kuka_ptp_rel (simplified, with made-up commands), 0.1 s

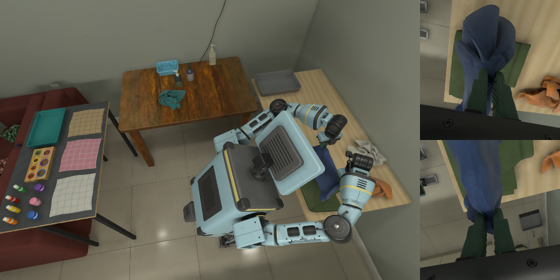R joints 150 16 -96 71 -67 99 -34, 565 -84 1118, 7 1 -100, 100 -1 7, 10. L joints 145 23 -88 74 106 -105 -37, 568 133 1118, 8 1 -100, 100 -1 8, 8. Torso joints 362. Base. Camera -147 -418 2207, 7 55 -83, 98 -17 -4

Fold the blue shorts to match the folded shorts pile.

R: PTP_REL {A1 0.03, A2 0.10, A3 0.02, A4 0.15, A5 0.01, A6 -0.01, A7 0.06}
R: GRIP(5.1)
L: PTP_REL {A1 0.03, A2 -0.01, A3 0.01, A4 0.07, A5 0.02, A6 -0.01, A7 0.09}
L: GRIP(5.6)
SET_base({forward -2.6, left -5.9, turn_left 0.01})
